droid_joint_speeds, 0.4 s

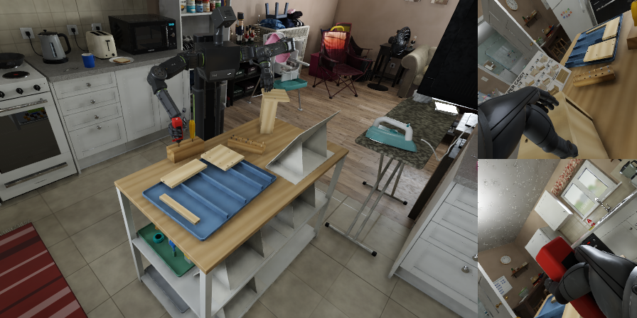R joints 81 67 -119 81 140 62 45, 631 -516 978, 98 17 6, 15 -96 23, 0, tips 21 29 101, 15 48 96, 5 36 89, -9 38 96, -24 50 92. L joints 115 42 -101 120 75 -69 68, 489 79 1065, 1 0 -100, -96 27 -1, 70, tips 13 2 104, 18 -80 105, 4 -81 105, -11 -81 102, -24 -82 89. Torso joints 691. Base. Camera 1744 -946 1646, -67 47 -57, 53 84 7

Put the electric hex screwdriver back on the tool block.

[-0.01, -0.01, 0.00, -0.02, 0.00, 0.00, 0.01, 1.00, 0.006, -0.044, 0.020, -0.003, 0.028, 0.014, -0.005, 0.012, 0.014, 0.000, 0.013, 0.007, -0.004, 0.010, 0.004, 0.00, 0.00, 0.00, 0.00, 0.00, 0.00, 0.00, 0.14, 0.000, 0.000, 0.000, 0.000, 0.000, 0.000, 0.000, 0.000, 0.000, 0.000, 0.000, 0.000, 0.000, 0.000, 0.000, 0.000, 0.000, 0.000, 0.000]
